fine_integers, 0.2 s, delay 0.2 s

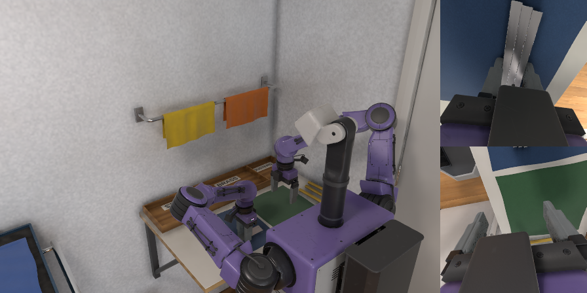R 420 -190 162, 0 0 -100, 100 0 0, 94. L 455 -21 17, 0 0 -100, -100 0 0, 35. Base. Camera -457 699 1001, 74 -50 -45, -57 -82 -3
42044,-19021,16177,22236,22186,-30,9400,45458,-2108,1735,22184,-22234,-83,3530,0,0,0

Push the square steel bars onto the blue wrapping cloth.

41986,-18998,16210,22231,22183,-27,9400,45405,-2112,1566,22188,-22243,-68,0,0,0,-1
